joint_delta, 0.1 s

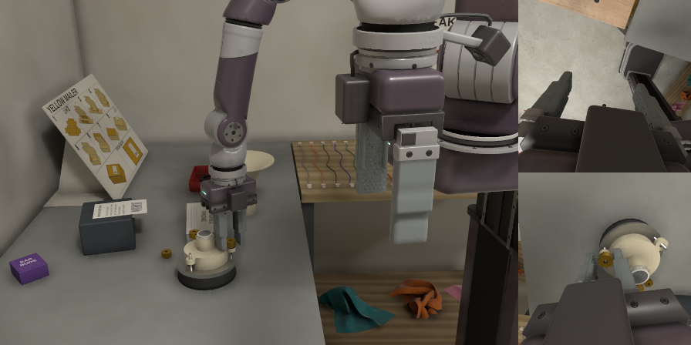R joints -21 42 39 86 1 13 -93, 404 -57 897, 1 1 -100, 92 39 1, 28. L joints 51 -1 31 95 0 55 -51, 277 461 1195, -1 0 -100, 0 -100 0, 94. Torso joints 844. Base. Camera 429 900 1399, -8 -93 -36, -99 10 -3

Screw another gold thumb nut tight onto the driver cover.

R500499501500497500356487 B500500500
